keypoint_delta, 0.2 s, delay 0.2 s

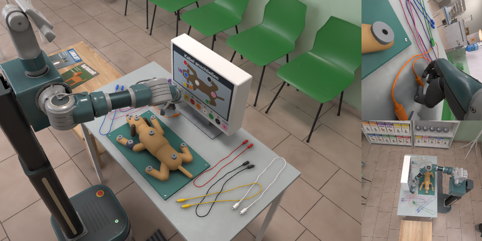R -60 1206 1208, 24 92 30, -78 0 63, 13, tips 17 27 106, 17 66 108, 6 43 72, -10 41 63, -22 40 56. Base. Camera 1209, 0 74 67, 100 0 0

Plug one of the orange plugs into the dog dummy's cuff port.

R496496496502499498495499503t500500500i500500500m500500502r500500503l501500503
